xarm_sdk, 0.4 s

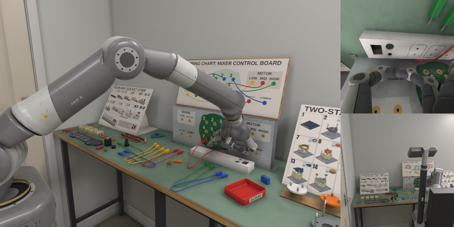R 850 -179 58, 52 14 -84, -15 99 7, 0, tips 0 -14 159, 30 125 156, 0 4 154, -30 127 155. Base. Camera 47 -651 416, 65 73 -22, 75 -66 -1
arm.set_servo_cartesian([850.2, -178.7, 58.1, 175.1, 32.4, -173.9])
arm.set_gripper_position(0)
arm.move_thumb(0.0, -14.2, 158.8)
arm.move_index(30.3, 125.0, 156.0)
arm.move_middle(0.0, 3.9, 154.1)
arm.move_ring(-30.3, 126.8, 154.8)
base.move(0.0, 0.0, 0.0)

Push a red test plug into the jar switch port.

arm.set_servo_cartesian([830.3, -167.7, 78.2, 174.6, 32.1, -174.8])
arm.set_gripper_position(105)
arm.move_thumb(0.0, -22.2, 157.8)
arm.move_index(30.3, 124.9, 156.1)
arm.move_middle(0.0, 19.9, 160.1)
arm.move_ring(-30.3, 123.8, 157.8)
base.move(0.1, 0.0, 0.0)
